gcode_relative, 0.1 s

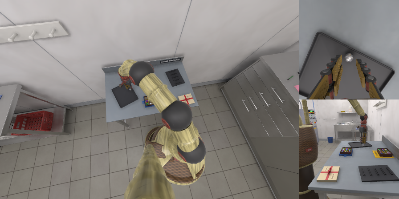R 463 537 57, 0 0 -100, -27 -96 0, 34. Base. Camera 32 214 998, 35 8 -93, 24 -97 0

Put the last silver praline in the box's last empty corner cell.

G91 G1 X0.3 Y-0.4 Z-4.0
